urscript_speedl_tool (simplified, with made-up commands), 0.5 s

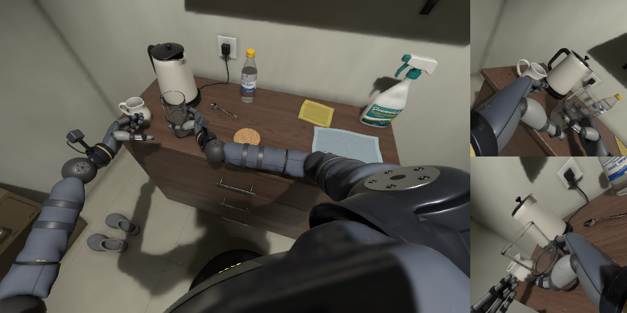R -214 482 500, -95 14 29, 30 0 95, 67, tips 15 4 124, 21 87 125, 4 87 126, -13 87 122, -28 85 110. L -304 459 435, 82 24 53, 54 0 -84, 96, tips 15 12 123, 21 -106 124, 4 -106 125, -12 -107 121, -27 -102 104. Camera 557, 0 83 56, 100 0 0

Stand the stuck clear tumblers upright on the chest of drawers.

right: speedl(in_tool([-0.001, 0.000, 0.000, 0.00, 0.00, 0.00]), a=5)
right: rq_move(50)
right: set_thumb([-0.003, -0.106, 0.020])
right: set_index([0.001, 0.068, 0.008])
right: set_middle([0.000, 0.044, 0.006])
right: set_ring([-0.002, 0.025, 0.000])
right: set_little([0.000, 0.015, 0.000])
left: speedl(in_tool([0.000, 0.000, 0.000, 0.00, 0.00, 0.00]), a=5)
left: rq_move(0)
left: set_thumb([0.000, 0.000, 0.000])
left: set_index([0.000, 0.000, 0.000])
left: set_middle([0.000, 0.000, 0.000])
left: set_ring([0.000, 0.000, 0.000])
left: set_little([0.000, 0.000, 0.000])
